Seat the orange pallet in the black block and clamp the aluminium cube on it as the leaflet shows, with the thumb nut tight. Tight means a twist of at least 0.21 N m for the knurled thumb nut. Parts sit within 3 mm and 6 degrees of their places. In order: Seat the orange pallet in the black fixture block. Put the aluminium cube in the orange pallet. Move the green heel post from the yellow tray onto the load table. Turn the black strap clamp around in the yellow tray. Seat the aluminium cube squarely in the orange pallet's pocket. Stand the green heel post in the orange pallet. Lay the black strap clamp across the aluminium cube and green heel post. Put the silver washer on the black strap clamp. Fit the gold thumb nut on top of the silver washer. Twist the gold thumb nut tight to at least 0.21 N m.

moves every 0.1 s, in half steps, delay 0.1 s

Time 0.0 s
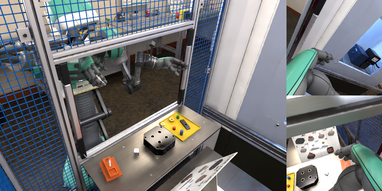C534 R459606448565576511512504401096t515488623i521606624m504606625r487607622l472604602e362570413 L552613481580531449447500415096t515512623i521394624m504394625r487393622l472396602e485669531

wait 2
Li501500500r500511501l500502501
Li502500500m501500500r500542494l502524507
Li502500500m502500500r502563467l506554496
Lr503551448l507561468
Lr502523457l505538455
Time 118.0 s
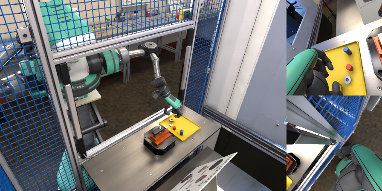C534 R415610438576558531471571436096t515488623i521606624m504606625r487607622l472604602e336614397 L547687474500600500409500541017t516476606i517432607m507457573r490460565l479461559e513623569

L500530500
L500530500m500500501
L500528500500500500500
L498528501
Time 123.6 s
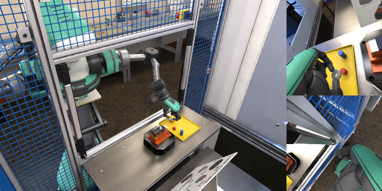C534 R415610438576558531471571436096t515488623i521606624m504606625r487607622l472604602e336614397 L544685467500600500409500540009t518470606i518437608m506455564r490458557l478459552e515634563

L452450413
L451450416
L453454422502502499500
L463464440
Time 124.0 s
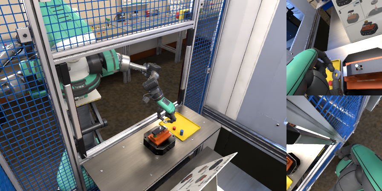C534 R415610438576558531471571436096t515488623i521606624m504606625r487607622l472604602e336614397 L534674449500600500409500541009t518470606i518437608m506455564r490458557l478459552e518650541

L476476460
L488488482
L496496495
hold
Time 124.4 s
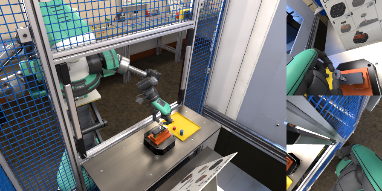C534 R415610438576558531471571436096t515488623i521606624m504606625r487607622l472604602e336614397 L528669440500600501409500541009t518470606i518437608m506455564r490458557l478459552e518653528

hold
L500502500
L500506500503500498500
L500508503
L498508501503500498500
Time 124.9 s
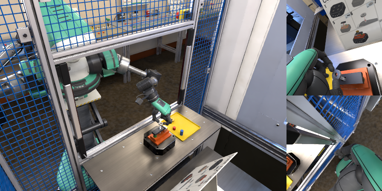C534 R415610438576558531471571436096t515488623i521606624m504606625r487607622l472604602e336614397 L528669440501600501409500541009t518470606i518437608m506455564r490458557l478459552e518653528

L500508500503500495500
L500508500503500495500
L500508503505500496500
L500508503e502494499
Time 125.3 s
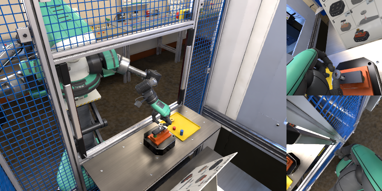C534 R415610438576558531471571436096t515488623i521606624m504606625r487607622l472604602e336614397 L528671440504600504409502541009t518470606i518437608m506455564r490458557l478459552e517653528

L500506500503500498500t499498499i501505497
L500506500503500498500
L498504501
hold
